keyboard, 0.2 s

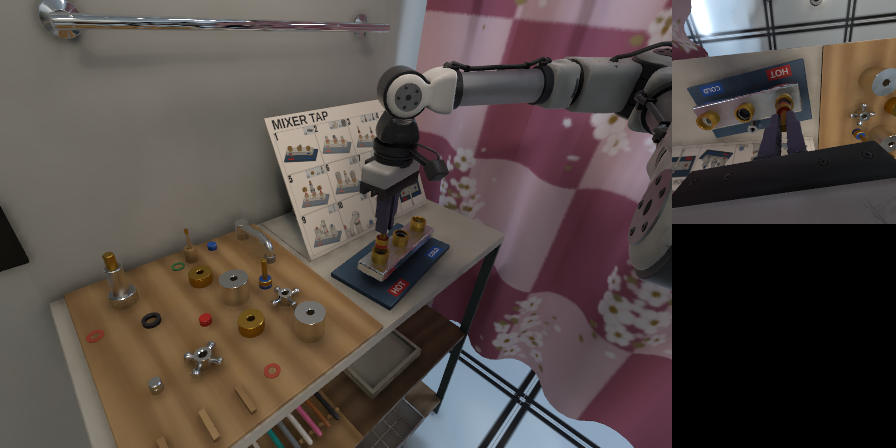R 103 319 519, 1 100 -1, -64 0 -77, 9. Base. Camera 451, 3 53 85, 100 -5 0

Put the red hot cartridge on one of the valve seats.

> f2 x9
